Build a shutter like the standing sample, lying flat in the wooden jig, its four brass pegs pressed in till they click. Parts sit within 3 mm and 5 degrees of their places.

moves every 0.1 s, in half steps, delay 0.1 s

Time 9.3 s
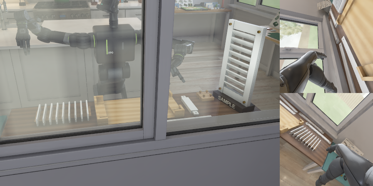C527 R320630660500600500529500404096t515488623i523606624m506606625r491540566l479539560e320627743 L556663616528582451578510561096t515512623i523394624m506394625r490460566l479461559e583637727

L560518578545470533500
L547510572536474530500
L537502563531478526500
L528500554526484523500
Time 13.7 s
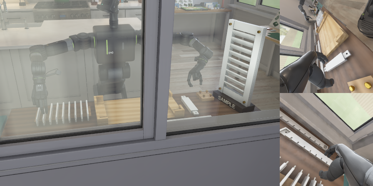C527 R372683563500600501524501403054t515512624i524582626m506582625r490540566l479539560e337636659 L591685660517591462592500540061t515491624i524415626m506415625r490460566l478461560e585634758

R538554426498502501500
R524568450
R511576476
R499566493
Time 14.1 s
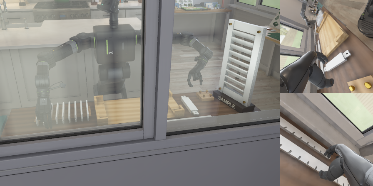C527 R380696548500600501523501403054t515512624i524582626m506582625r490540566l479539560e353642646 L591685660517591462592500540061t515491624i524415626m506415625r490460566l478461560e585634758

R496544498
R497522500
L498498501
hold
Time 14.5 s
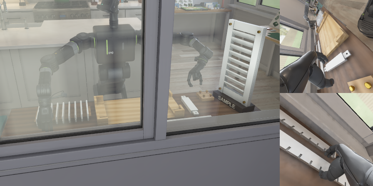C527 R380707547500600500523500403054t515512624i524582626m506582625r490540566l479539560e356647645 L591685660517591462592500540061t515491624i524415626m506415625r490460566l478461560e585634758

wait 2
R497496502
R497494502 L498496504
R498494504 L497496505
hold
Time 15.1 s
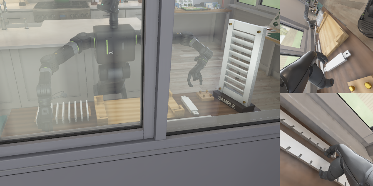C527 R380706547500600500523500403054t515512624i524582626m506582625r490540566l479539560e356647645 L591685660517591462592500540061t515491624i524415626m506415625r490460566l478461560e585634758

hold
hold
R498512501
R497524502
